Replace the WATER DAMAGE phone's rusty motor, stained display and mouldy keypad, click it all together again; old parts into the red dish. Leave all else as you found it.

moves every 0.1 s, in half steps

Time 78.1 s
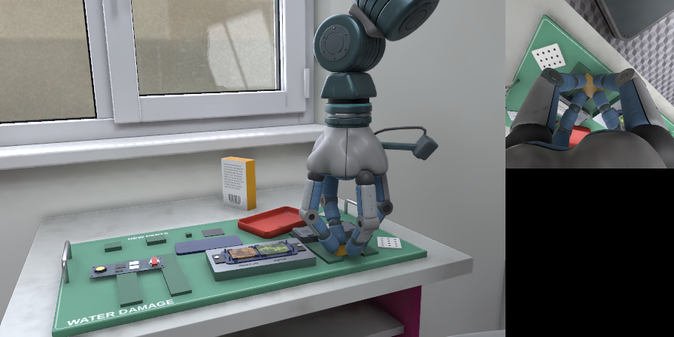C512 R531555388499600500404499473022t500480657i521500657m500521657r479500658e575448349

Rt500496501m500503501r498500500
Rm500503501
Rt500496501m500503501
Rr501500500
hold
R500498500
R500488500
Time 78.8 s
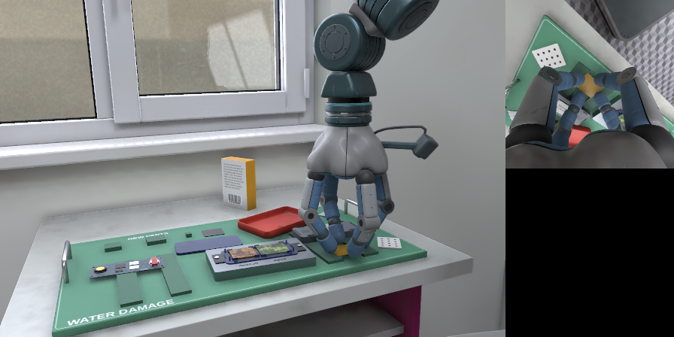C512 R531555388499600499404499473029t500476658i523500657m500524658r478500658e575448349

R500474500t500501500i497500499m500497499r503500499
R500464500t500503499m500495498
R484466497t500505500i497500500m500496500r503500500
R456476492t500502499i498500499m500497499r502500499
R426484485t500503500i499500500m500499500r501500500
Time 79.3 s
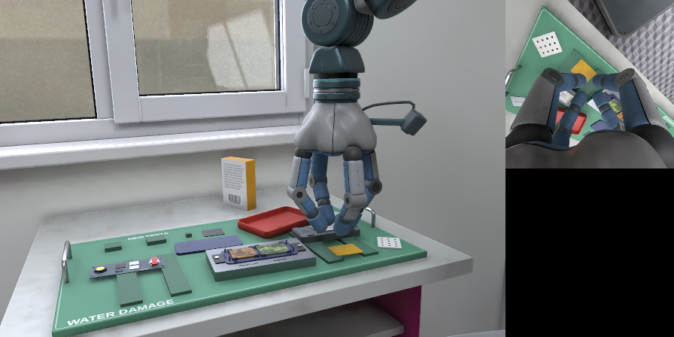C512 R525547387499600500404499474022t500479657i519500657m500520657r481500657e576447347

R408492482t500502499i497500499m500497499r503500499
R399496481t500499501i502500501m500501501r499500501e438514523
R402500480t500501500i498500500m500498500r502500500
R417504482t500499501i502500501m500501501r498500501
R431508488t500501500i500500501
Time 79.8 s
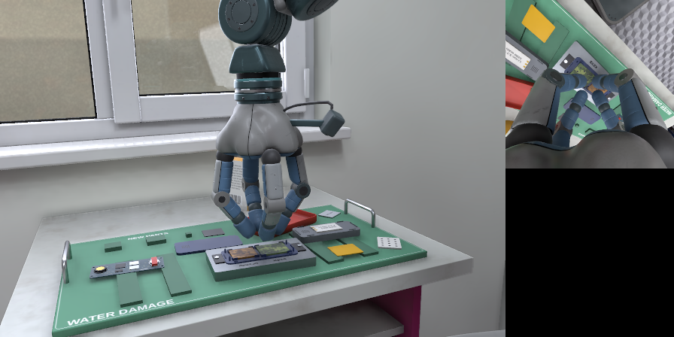C512 R500547382500600499404500474020t500480658i519500657m500519657r482500657e559450352

R454512491
R476516494r499500500
R492514499
hold
hold
hold
